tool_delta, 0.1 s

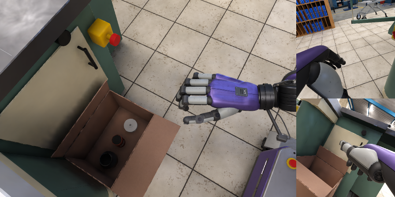R 134 756 227, -58 81 -3, -80 -57 21, 0, tips 112 167 140, 40 141 183, 9 147 194, -23 137 185, -56 120 159. L -55 687 -318, -36 91 20, 47 0 88, 168, tips 26 18 216, 37 -182 218, 7 -183 219, -22 -184 213, -49 -181 180. Camera 1193, -6 93 36, 100 6 0

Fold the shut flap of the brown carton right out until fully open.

R499500501501499500500t500500500i501500501m500500500r500500500l500501500 L500500500t500500500
